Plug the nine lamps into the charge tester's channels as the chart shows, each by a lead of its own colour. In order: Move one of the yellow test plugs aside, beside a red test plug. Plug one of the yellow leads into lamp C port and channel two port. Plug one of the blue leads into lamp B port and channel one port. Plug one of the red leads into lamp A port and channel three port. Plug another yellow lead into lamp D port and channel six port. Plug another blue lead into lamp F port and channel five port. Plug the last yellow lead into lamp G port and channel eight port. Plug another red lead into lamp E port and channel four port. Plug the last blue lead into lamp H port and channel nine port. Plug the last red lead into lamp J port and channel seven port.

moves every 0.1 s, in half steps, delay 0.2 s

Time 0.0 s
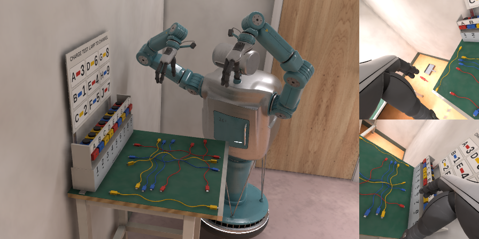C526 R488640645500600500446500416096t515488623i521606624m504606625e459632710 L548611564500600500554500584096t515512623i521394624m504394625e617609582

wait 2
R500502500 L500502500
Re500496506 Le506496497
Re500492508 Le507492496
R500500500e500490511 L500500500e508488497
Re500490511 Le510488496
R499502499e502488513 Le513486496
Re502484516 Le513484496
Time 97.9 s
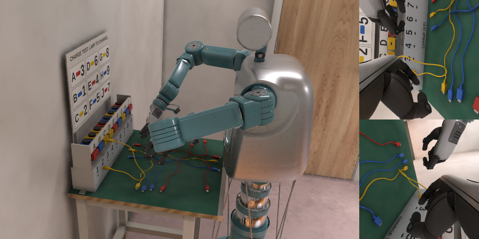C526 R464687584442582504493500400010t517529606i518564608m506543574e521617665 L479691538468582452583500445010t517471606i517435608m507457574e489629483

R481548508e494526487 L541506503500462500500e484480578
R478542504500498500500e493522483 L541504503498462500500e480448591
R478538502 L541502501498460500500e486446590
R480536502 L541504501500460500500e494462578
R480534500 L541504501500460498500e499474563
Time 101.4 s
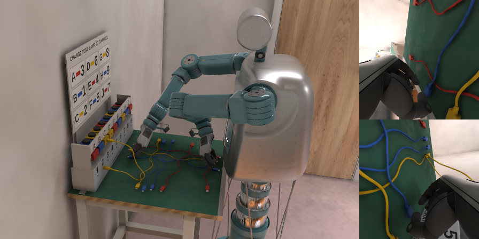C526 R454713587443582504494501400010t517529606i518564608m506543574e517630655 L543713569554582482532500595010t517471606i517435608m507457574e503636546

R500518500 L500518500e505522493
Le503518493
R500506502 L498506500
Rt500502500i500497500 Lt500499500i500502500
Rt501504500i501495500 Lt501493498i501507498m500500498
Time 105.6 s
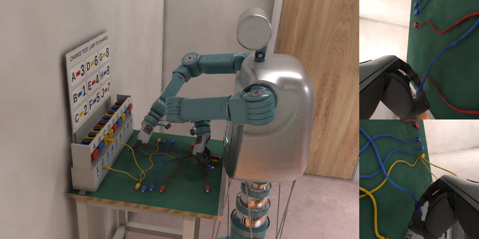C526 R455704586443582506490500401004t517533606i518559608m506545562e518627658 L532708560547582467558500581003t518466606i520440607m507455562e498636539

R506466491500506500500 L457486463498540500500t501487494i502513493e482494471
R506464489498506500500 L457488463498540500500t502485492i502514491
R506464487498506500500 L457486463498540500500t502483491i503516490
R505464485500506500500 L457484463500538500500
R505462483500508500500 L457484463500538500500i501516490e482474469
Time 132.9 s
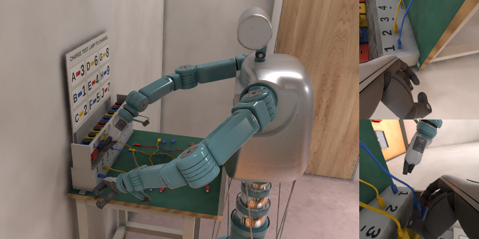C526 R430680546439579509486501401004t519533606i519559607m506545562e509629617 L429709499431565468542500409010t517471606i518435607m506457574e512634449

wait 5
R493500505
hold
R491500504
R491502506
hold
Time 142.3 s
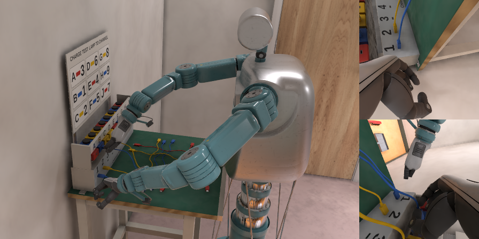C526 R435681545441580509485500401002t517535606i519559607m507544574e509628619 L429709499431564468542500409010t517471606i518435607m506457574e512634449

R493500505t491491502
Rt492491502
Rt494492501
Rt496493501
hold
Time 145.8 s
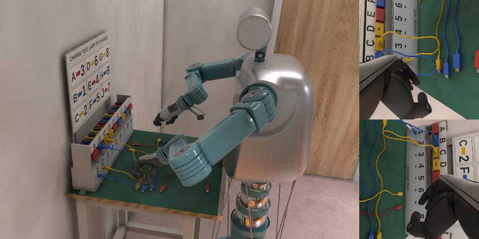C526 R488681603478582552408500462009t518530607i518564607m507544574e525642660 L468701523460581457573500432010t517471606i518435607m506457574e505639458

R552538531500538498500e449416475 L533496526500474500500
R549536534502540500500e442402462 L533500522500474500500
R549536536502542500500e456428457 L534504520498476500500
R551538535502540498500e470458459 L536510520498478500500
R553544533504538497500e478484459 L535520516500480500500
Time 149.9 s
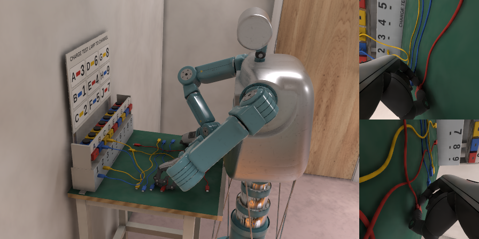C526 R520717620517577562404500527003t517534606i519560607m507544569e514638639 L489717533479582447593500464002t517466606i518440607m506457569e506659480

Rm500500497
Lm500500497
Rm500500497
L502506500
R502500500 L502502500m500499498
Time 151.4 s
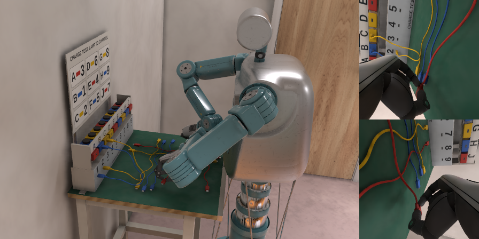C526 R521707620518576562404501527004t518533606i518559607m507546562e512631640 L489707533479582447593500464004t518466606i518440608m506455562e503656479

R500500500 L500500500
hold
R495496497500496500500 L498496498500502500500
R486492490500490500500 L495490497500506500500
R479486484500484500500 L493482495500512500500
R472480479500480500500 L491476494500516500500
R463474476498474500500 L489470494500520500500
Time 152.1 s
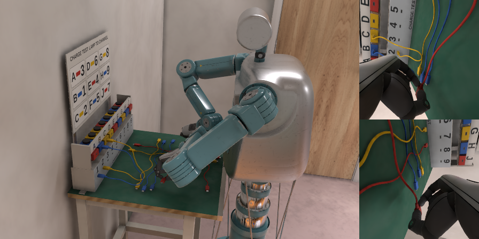C526 R519706619515576563403501522004t518533606i518559607m507546562e511629639 L488705532478582447592500461004t518466606i518440608m506455563e503654478

R458470471498468500500 L486466492500522500500
R453466468500464502500 L484462491500526500500
R449464465500462502500e491440483 L480458490500528500500
R447464465500460500500e497446496 L472454491502530500500i501507496
R447462465500460500500e504462520 L462452491502532502500t500494497
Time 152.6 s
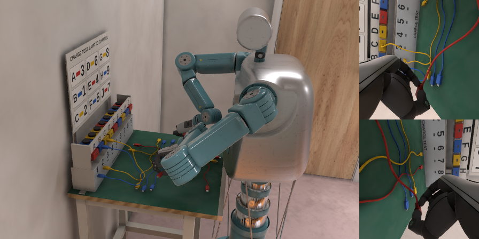C526 R508698612497576564400500495004t518533606i518559607m507546562e508617635 L485697530467582453582500443004t518466606i518440608m506455563e502645468

R447464465498460500500t501509496i502492496e509480537 L456452492500534502500t500492496i502508495
R446466461498460500500t501510495i502490495m500500501e512492541 L456456492500534500500t500491495i502510494
R445470457498460502500t501512494i502489494e511498539 L460460491500532500500t501489494i502511493
R445472453500460502500t501514493i502487493e509498529 L468462490502532500500t501487493i502513492
R444478449500460500500t502515492i503486492 L477468488502532500500t501485492i503514491
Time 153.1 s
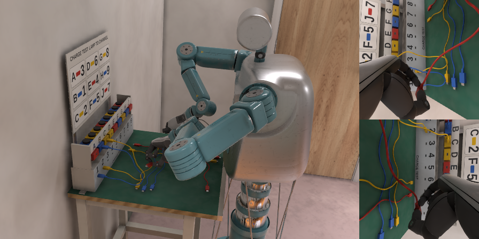C526 R492689601474577559408500460004t518533606i519559607m507546562e510611643 L474685529455582465562500422004t517466606i518440607m506455563e506629454

R441480446500460500500t502516491i503485491 L485470486500532500500i503515491
R442484441498458500500t502518490i503484490e504494509 L481476487500534500500
R442486440498458500500e503502508 L466480490500534500500t502485492
R442490441498460500500e500494498 L454484492502532500500
R442488440498460500500e499490492 L450484493502532500500
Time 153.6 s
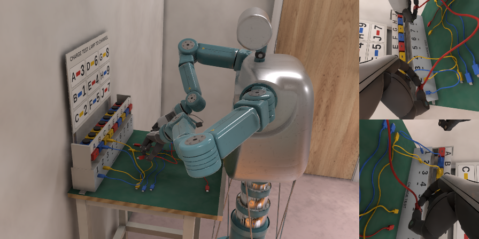C526 R477683587455576546428500430003t517534606i520559608m507546563e511609645 L468677526446582479536500407003t517466606i520441608m506455563e515620443

R442490438498460500500e497506496 L450486493500534500500
R442490438498460500500e498520498 L450484493500534500500e498470500
R440500440500458498500e496526491 L448488495500532500500e487468508
R434510441500458500500e493516475 L447490498500532500500e479468516
R438536448498464500500 L445502502500530500500
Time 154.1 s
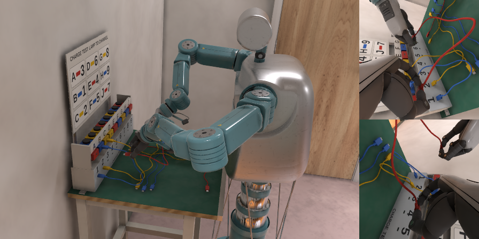C526 R461680570441576527457499409003t517534606i521559608m507546563e510610643 L455673525443582496508501400003t517466606i521441608m506455563e515613442

R444564462498472500500 L445514510500528500500
R453582476498480498500 L451528519500524500500
R463582485498486498500 L462536525502518500500
R470570491500492500500 L468532522502512500500
R471556495500494500500 L470522516t502487493i500513491
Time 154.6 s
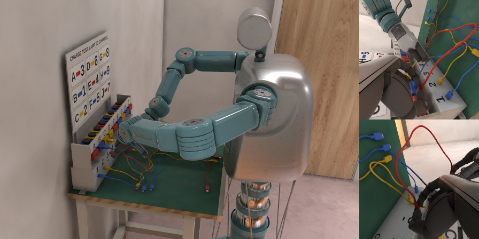C526 R446693559436576510483499402003t517534606i521559608m507546563e508621633 L441676528444582510484501401003t517466606i521441608m506455563e506615450

R471538499t502515491i501485491m500500499 L473512509498504502500t502491496i500509494m500500499
R474518503t502511494i500489494 L479506506t501494498i497506496
R482504503t502508496i500492496 L485500505t502494497
Lt502494497
Rt501508496
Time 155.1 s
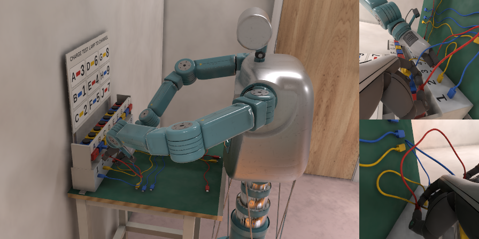C526 R439704559436576508486499401004t517534606i518559608m507546562e508626626 L434680531444582513479501402003t517466606i520441607m506455562e502619455

hold
hold
hold
R498502500500498500500 L496500501495502497500
R496502501498496500500 L494500503493504495500
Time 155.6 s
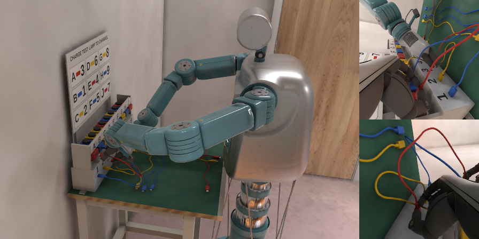C526 R438704559436576508486499401004t518534607i519559608m507546562e508626626 L434680532444582513479501402004t518467606i518441607m506455562e502619455

R492500501 L493498505495504497500
R492500501e500502498 L492500501
R494500501e499502496 L492500501
R494500501e500502498 L494502501
R494500503e499500496 L494500501
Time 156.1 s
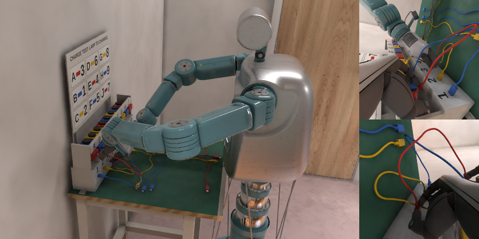C526 R437704559436576506488498401004t518534606i519559608m507546562e508627625 L432680532446583512477498403004t518467606i518441607m506455562e500619458

R494500503e500502498 L494500501
R492500501t501510495i501490495e502504498
Rt501512494i502489494m500500501e502504498 L494500499t500492496i502507496m500500501
R494502503t501514493i502487493 Lt500490495i502509495
Rt501515492i503486492 Lt500488494i502510494
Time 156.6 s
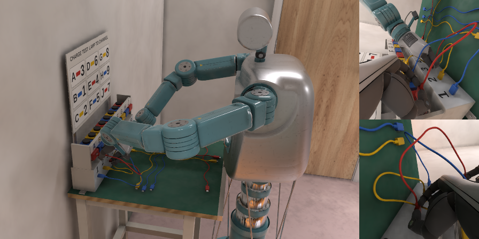C526 R436704559436576506488498401004t518534606i518559608m507546562e509627625 L431680532446583512477498403004t519467606i519441607m506455562e500619459

Rt501517491i503484491 L496502501t500487493i502512493
Rt502518490i504484490 Lt500485492i502513492
Lt500484492i501514492
Lt501484492i500515491
hold
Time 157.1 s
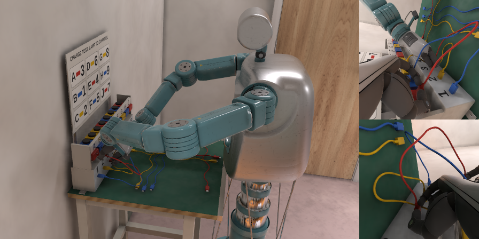C526 R436704559436576506488498401004t519534606i518559608m507546563e509628625 L431680532446583512477498403003t518466606i523441607m506455563e500619459

Lt502485493i498514492
Lt502484491i502516490
hold
hold
Lt502484491
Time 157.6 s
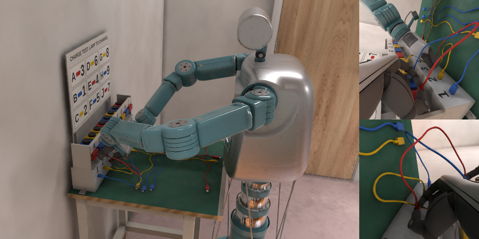C526 R436704559436576506488498401004t519534607i518559608m507546563e509628625 L431680532446583512476498403003t518466606i520441607m506455563e500619459

hold
L498500498
L502500498
L508500497t502484492i502515491
L513500495t501489495i501511494m500500499
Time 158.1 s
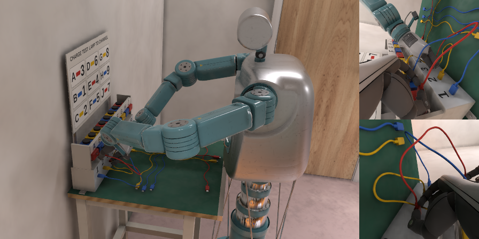C526 R436704559436576506488498401004t519534607i518559608m507546563e509628625 L431680532446583512477498403003t518466606i519441608m506455563e500619458

L510500498t501493497i501508496
hold
L498500500
hold
hold
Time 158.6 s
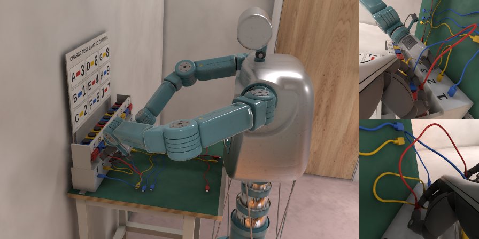C526 R436704559436576506488498401004t519534607i518559608m507546563e509628625 L433680532446583512477498403004t518466607i519441608m506455562e501618457

L496502501502498502500
L494500501507498503500
L492500501
L492500501
L492502501
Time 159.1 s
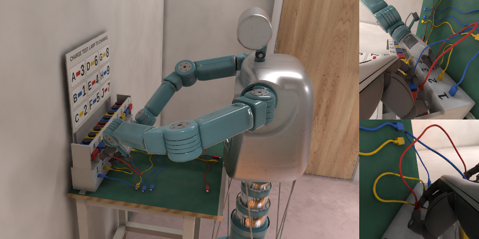C526 R436704559436576506488498401004t519534607i518559608m507546563e509628625 L432680532445582514478501403004t518466607i519441608m506455562e501619457

L494500501e495494505
L494500501
L492500501t501492496i501508495m500500501
Lt500490495i501510494
L492500501t500488494i501511493
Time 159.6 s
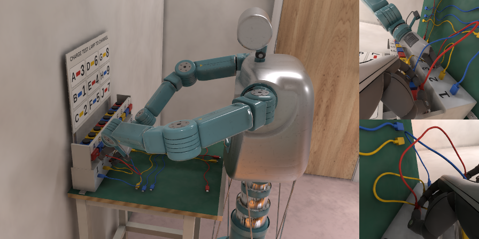C526 R436704559436576506488498401004t519534607i518559608m507546563e509628625 L431680532445582514477501403004t519467607i519441607m506455562e500619458

Lt501486493i502512493
Lt501485492i503514492
Lt501483491i503515491
hold
hold
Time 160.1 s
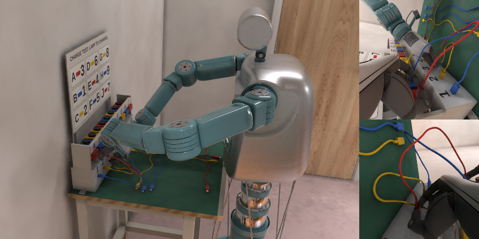C526 R436704559436576506488498401004t519534607i518559608m507546563e509628625 L431680532445582514477501403003t519466606i519441607m506455563e500619458

L494500499t500484491
R494502503502502498500
R493502505506502497500 L492502501498498500500
R491502506508502499500e498492488 L490502502
Re499500496 L488502502
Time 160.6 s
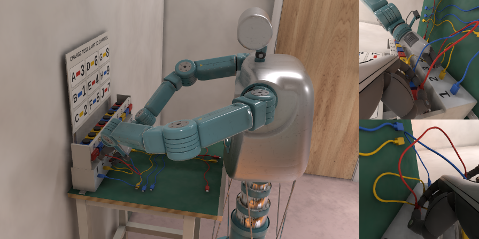C526 R436704559437577507488499401004t519534607i518559608m507546563e508626623 L431680532445582513478501403003t519466606i519441607m506455563e500619458

R489504508 L488502500
L488502500
R487502506 L486502501
L484502501
R485502509e502504498
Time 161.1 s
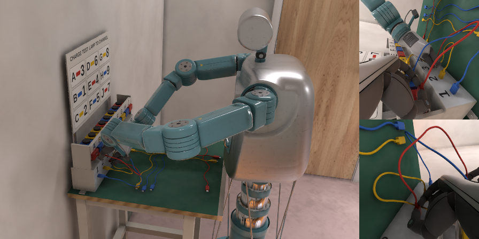C526 R436704559437577509488501401004t519534606i518559608m507546563e508626622 L431680532445582513478500402003t519466606i519441607m506455563e500619458

L484502501
R485502509 L482502501
R485504505 L482502503
R483504507 L482502503
R484502511e500502500 L484500499
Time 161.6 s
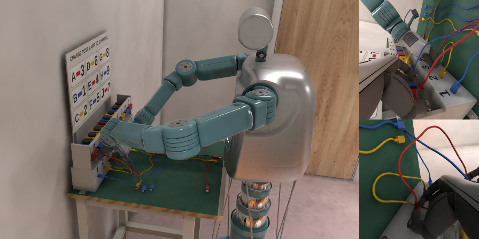C526 R435704559437577509488501401004t520534606i518559607m507546563e508627622 L430680533445583513478500402003t520466606i519441607m506455563e499619459

L484500499
R485502507 L484502503
hold
R485502509e500502500 L486502499
R488502510 L486502499
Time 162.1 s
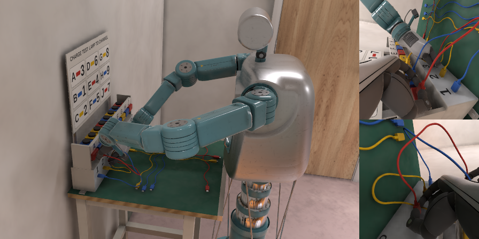C526 R434704559437577509488502401004t521534606i518559607m507546563e508627621 L429680533445582513478500402003t520466606i519441607m506455563e499619460

R487502508 L486502501
L486500501
R487502508 L486502501
Re500504500 L486502501
hold
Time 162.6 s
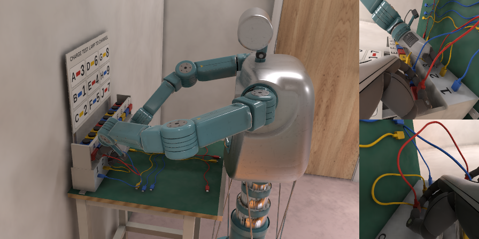C526 R433704559437577509488501401004t521534606i518559607m507546563e508627621 L428680533445582513478500402003t520466606i519441607m506455563e499620460

hold
hold
hold
hold
hold
hold
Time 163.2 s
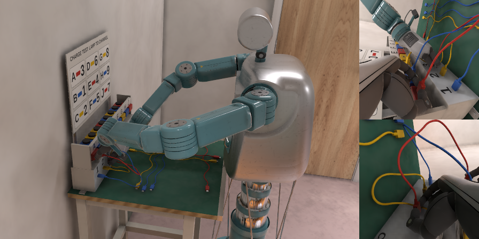C526 R433704559437577509488501401003t521534606i518559607m507546563e509628621 L428680533445582513478500402003t520466606i519441607m506455563e498620460

hold
Lt498485492i502516490
Lt499486493i502515491
R495502505 Lt499493497i501508496
R494502503 L496502501t501500500i499500500
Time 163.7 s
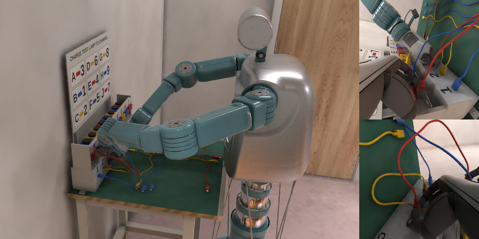C526 R433704559437577509488501401004t521534606i518559607m507546563e509628621 L428680533445582513478500402003t519466606i520441607m506455563e498620460

R496502503 L498502500t501501500i499499500
L498502500t500502500i499498500
L504502499t500503501i500498500
L512502498t500504502i500497500
L518502497t500503500
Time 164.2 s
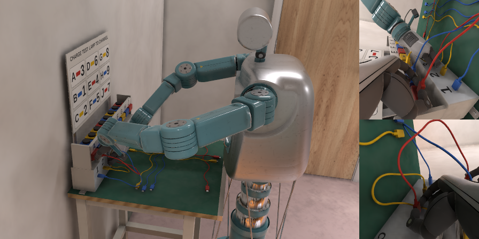C526 R433704559437577509488502401004t521534606i518559607m507546563e509628622 L428680533444582512478500402005t520467606i519439607m506455563e499620460

L518502497t499501499i499498500m500501504
L514502497m500502507
Lt499500500i499499500m500502507
Lt499500500m500500507
Lm500500505
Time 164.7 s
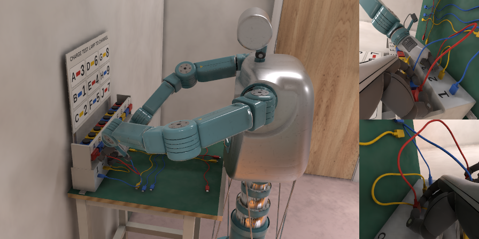C526 R433704559437577509488502401004t521534606i518559607m507546563e509628622 L432680532445582512478500402009t519470606i518436607m506456568e501619457

hold
hold
Lm500500501
hold
L496502501
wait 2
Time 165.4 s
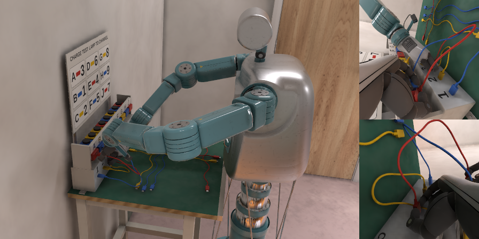C526 R433704559437577509488502401004t521534606i518559607m507546563e509628622 L432680532445582512478500402009t518470606i518435608m506457574e500619457

hold
L502502498
L504502497
L504504499500500502500
L504504499
hold
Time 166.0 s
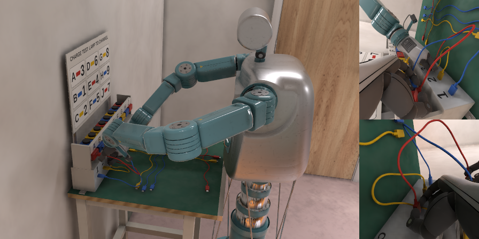C526 R433704559437577509488502401004t521534606i518559607m507546563e509628622 L432681532444582513478500402009t518470606i518435608m506457574e501619457

hold
L498500500
Lt499495500i500505500
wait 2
Lt501498499i501503499m500500499
Lt501493496i501507496m500500497
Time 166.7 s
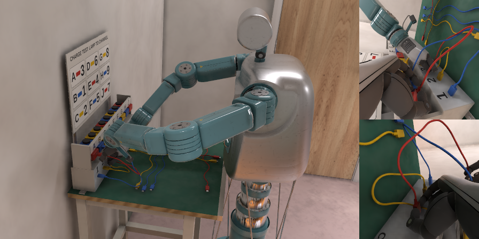C526 R433704559437577509488502401004t521534606i518559607m507546563e509628622 L433681532444582513478500402003t517466606i518439608m506457574e501619456

Lt501488494i502511494
Lt501490495m500500497
Lt499503502i499497503m500500502
Lt499504503i499496503
Lt499505503
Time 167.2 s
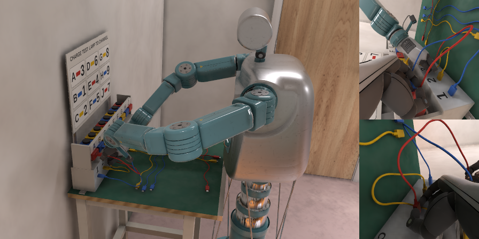C526 R433704559437577509488502401004t521534606i518559607m507546563e509628622 L433681532444582513478500402000t518462604i519443606m507457571e501619456

hold
Lt500501500i500500499m500500501
Li500501499
L494502501
L492502501
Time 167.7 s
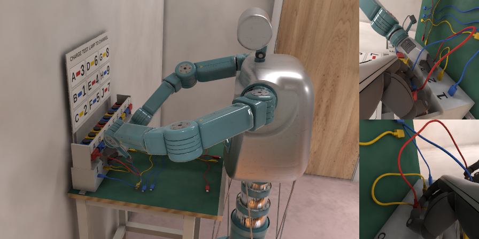C526 R433704559437577509488502401004t521534606i518559607m507546563e509628622 L433681532444582513478500402002t518466607i518440608m507457574e501619456

L492500501
L490500502500498500500
L490500502
L488500502t497500501
L489498504
